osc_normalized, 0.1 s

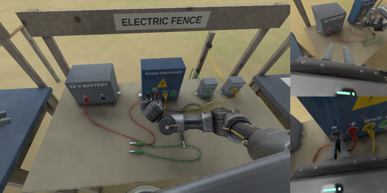R 593 -162 58, 77 -13 -62, -17 -99 0, 12. L 459 374 299, 50 -65 -57, -79 -61 0, 30. Base. Camera 125 -19 680, 62 -16 -77, -25 -97 0

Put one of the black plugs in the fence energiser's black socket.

[0.023, -0.004, 0.002, 0.000, 0.000, 0.000, 0.99, 0.000, 0.000, 0.000, 0.000, 0.000, 0.000, 0.45, 0.000, 0.000, 0.000]
